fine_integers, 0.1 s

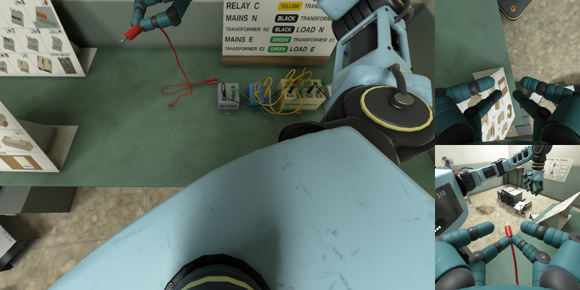R 395 -86 442, -22 92 -32, 97 23 -1, 32, tips 19 -24 109, 19 24 109, -19 14 131, -19 -2 126. L 460 331 325, 0 0 -100, -67 74 0, 32, tips 19 24 109, 19 -24 109, -19 -17 131, -19 17 131. Base. Head -34 68. Camera 102 -32 593, 31 -22 -93, -56 -83 0
39513,-8638,44219,-12481,-15618,-8881,3241,1857,-2434,10894,1857,2427,10930,-1857,1405,13086,-1857,-218,12584,46009,33052,32516,11272,-29276,-8,3198,1857,2394,10942,1857,-2424,10916,-1857,-1680,13135,-1857,1655,13092,0,0,0,-5994,11802

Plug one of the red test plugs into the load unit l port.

40004,-11977,51488,-15726,-13343,-11486,3252,1857,-2438,10898,1857,2447,10939,-1857,-127,12403,-1857,1186,11665,45959,33058,32537,11276,-29289,-22,3190,1857,2400,10947,1857,-2438,10925,-1857,-1621,13087,-1857,1600,13053,2,-2,-4,-5981,11802
